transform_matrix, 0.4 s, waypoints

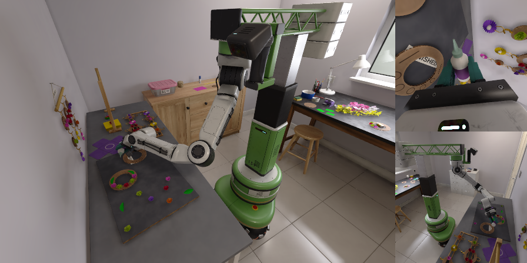R 807 -365 98, 50 -66 -56, 63 -17 76, 33. Base. Camera 945 530 727, -51 -66 -55, -78 62 -2
matrix: 0.599 0.627 0.498 0.807 0.731 -0.173 -0.661 -0.365 -0.328 0.760 -0.562 0.098; gripper: 0.033
base: 0.000 0.000 0.000

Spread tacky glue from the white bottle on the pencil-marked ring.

matrix: 0.251 0.925 0.286 0.787 0.653 0.057 -0.756 -0.363 -0.715 0.377 -0.589 0.092; gripper: 0.027
